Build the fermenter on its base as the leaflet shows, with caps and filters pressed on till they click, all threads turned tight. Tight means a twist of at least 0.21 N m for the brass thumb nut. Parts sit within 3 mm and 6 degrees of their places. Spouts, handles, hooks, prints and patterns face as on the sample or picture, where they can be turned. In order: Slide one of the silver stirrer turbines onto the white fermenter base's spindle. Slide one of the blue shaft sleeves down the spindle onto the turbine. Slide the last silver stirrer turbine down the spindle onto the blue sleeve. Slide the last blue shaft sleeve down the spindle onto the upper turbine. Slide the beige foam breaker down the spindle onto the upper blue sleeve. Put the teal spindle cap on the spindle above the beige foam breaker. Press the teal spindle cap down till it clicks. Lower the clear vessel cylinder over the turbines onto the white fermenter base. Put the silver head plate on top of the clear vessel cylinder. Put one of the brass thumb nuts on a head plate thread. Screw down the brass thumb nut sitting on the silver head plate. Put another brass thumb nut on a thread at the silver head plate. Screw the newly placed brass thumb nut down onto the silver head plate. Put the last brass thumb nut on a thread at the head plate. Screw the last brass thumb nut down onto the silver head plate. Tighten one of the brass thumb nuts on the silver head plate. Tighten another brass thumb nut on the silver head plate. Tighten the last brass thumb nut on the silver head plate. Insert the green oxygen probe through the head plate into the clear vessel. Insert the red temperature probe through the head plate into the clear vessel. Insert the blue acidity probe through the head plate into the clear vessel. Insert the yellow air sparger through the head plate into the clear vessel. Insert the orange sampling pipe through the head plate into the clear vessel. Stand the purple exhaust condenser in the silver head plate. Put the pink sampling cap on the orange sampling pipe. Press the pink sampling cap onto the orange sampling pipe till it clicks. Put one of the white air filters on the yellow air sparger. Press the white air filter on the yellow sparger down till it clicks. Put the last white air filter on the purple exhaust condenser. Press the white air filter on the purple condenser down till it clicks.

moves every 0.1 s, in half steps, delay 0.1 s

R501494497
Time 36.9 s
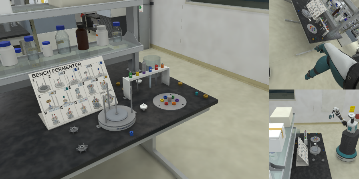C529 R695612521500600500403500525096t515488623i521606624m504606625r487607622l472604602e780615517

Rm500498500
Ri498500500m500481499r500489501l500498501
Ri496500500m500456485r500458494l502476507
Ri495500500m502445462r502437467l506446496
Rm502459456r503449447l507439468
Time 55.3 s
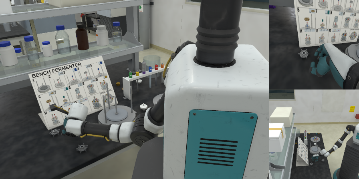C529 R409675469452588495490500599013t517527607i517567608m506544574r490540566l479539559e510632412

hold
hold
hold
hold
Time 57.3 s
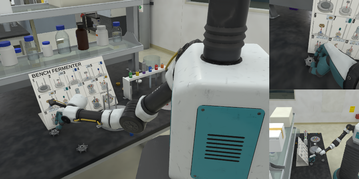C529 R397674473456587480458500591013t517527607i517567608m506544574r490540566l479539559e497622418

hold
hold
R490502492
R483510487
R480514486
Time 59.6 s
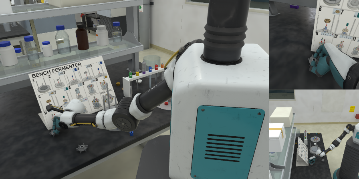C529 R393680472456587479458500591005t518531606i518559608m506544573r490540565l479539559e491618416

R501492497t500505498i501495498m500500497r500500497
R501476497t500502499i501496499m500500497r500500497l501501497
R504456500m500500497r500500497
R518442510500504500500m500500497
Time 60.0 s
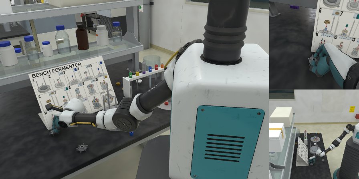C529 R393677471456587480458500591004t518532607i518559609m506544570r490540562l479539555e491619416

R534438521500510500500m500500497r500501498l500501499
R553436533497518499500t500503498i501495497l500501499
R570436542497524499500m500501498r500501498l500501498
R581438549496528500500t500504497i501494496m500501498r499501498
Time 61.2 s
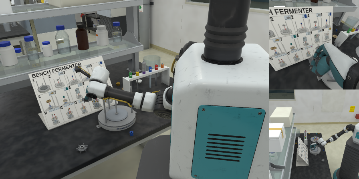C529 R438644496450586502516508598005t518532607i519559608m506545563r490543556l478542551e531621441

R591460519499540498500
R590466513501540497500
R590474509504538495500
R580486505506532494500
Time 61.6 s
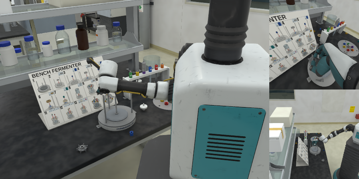C529 R456638500453587516542506591005t518532607i519559608m506545563r490543556l478542551e545612451

R570498500508528493500
R555508497509522495500
R537516496507514496500
R520512497503508498500t500505497i500494497
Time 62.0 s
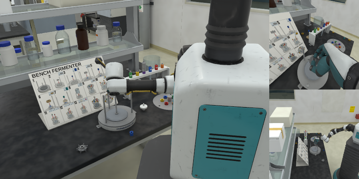C529 R468639500459587527556500583005t518532607i519559608m506545563r490543556l478542551e553607453

Rt500503498i500496498
Rt500502498m500500502r500500501l501499501
Rm500499503r500500502l501499502
Rr500499502
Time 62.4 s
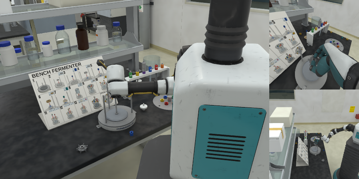C529 R469640501460587528557500582005t518532607i518559608m506545564r490542557l479541552e553608453

Rl500500502
hold
R497498495
R495498496
hold
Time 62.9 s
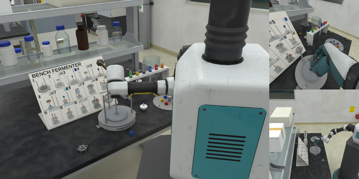C529 R469640500460587528557500582004t518532607i518559608m506544566r490542559l478541554e552609452

hold
hold
R501498497
R501502497
R501504497
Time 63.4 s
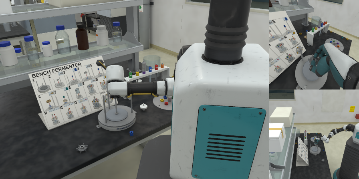C529 R469641500460587528557500582004t518532607i518559608m506544566r490542559l478541554e552609452

R501506497
R499506498
R499506498
R499506498
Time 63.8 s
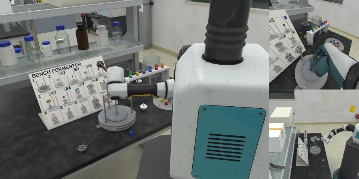C529 R469643500460587528557500582004t518532607i518559608m506544566r490542559l478541554e552611451

R499506498
R501504497
hold
R499498498
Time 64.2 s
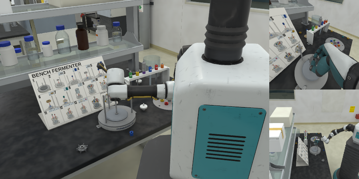C529 R469644500460587528557500582004t518532607i518559608m506544566r490542559l478541554e552611450

hold
hold
R498512497
R500530496500498500500
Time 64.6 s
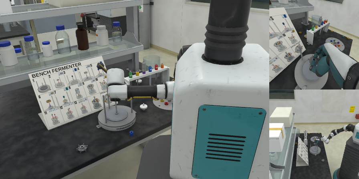C529 R469645500460587528557500582004t518532607i518559608m506544566r490542559l478541554e552613449

R500548496
R499554498500496500500
R499560498
R499562498500496500500
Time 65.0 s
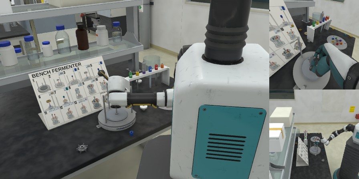C529 R469656500459587527555500583004t518532607i518559608m506544566r490542559l478541554e551619443

R501558497
R501550497
R501536497
R499526498502498499500
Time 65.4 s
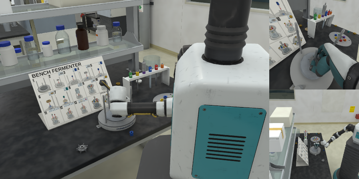C529 R469667500459587526554500584004t518532607i518559608m506544566r490542559l478541554e550624437

R499512498
hold
hold
Ri501497499m500500501r500500501
Rt500501500i500499500r500500501
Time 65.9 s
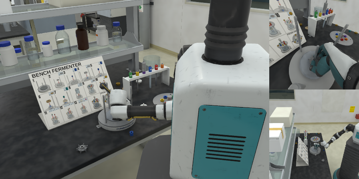C529 R469669500459587526553499585004t518532607i518559608m506544566r490542559l478541554e550625436

Rt500499500i500501500m500500499r500500499
Rt500496501i499503500m500500499r500500499
Rt500494501i499506500
Rt499495500i499507499m500500504r500499503l500499502
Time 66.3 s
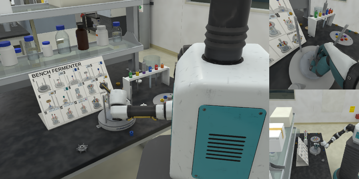C529 R469669500459587526553499585007t518530607i518561609m506544565r490542559l478541554e550625436

Rm500500506r500499504l500499504
Rt500500499m500500506r500499504
R499494498m500500505r500500504l501499503
R499476498r500500502l501499502
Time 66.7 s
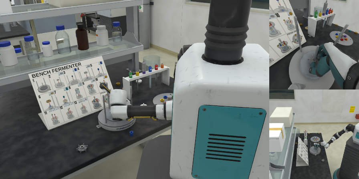C529 R469669500459587526553499585014t517526607i517567608m506544571r490540562l478540557e550625436

R499454498r500500502
R499430498m500500501r500500502l500500501
R501416497
R499404498
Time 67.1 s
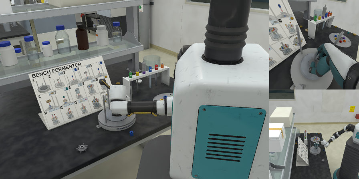C529 R469659500459587526553499585013t518527606i517568608m506544574r490540566l479539559e552619443

R501404495
R515424470503494498500
R530456445509488495500
R542504423508478493500
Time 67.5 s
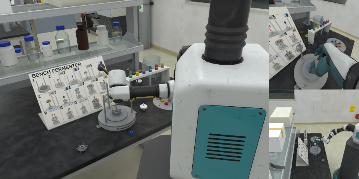C529 R471643497459587527551498586013t518527606i517568608m506544574r490540566l479539559e559604454

R548542417506474494500
R551566418502470496500
R551574422499468498500
R549576430496468500500
